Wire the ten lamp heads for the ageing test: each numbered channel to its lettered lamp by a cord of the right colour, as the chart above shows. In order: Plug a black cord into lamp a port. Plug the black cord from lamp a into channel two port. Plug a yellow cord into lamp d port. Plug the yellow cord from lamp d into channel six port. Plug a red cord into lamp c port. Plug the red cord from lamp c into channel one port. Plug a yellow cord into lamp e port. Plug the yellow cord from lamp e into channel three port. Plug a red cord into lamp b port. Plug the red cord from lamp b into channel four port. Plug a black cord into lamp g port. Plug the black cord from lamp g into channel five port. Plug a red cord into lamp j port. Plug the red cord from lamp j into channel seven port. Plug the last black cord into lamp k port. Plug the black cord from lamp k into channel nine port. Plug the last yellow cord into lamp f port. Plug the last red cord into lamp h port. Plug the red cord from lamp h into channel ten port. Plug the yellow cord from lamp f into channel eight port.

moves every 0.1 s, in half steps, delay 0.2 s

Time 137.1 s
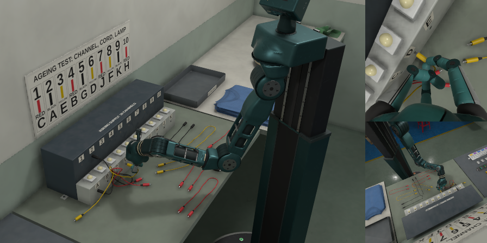C532 R456793630478588541586537466013t500528605i508504648m494504648e549762605

hold
R497498500506496512500
R500498500512492524500
R503498500518488536500
R504498498523488542500
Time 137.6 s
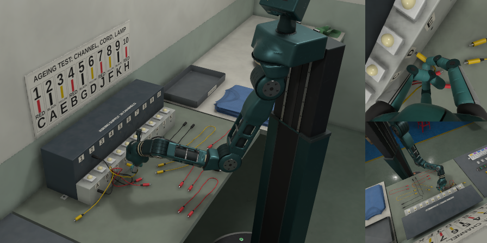C532 R456793630473586543585542468014t500529605i508504648m493504648e550763605

R504498498523488542500
R504498498519488534500
R497500500513490522500
R489500504506494512500
R481498508
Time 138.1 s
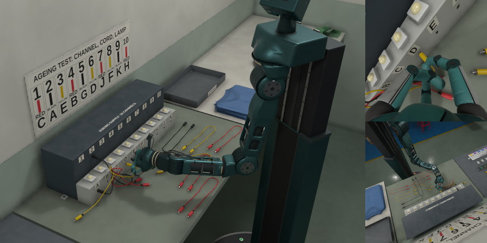C532 R457793630444565552569571485014t500528605i508504648m493504648e566767605

R479498512500500503500
R480498510t500500499
R487500508
R496498502t500501501
R504498498
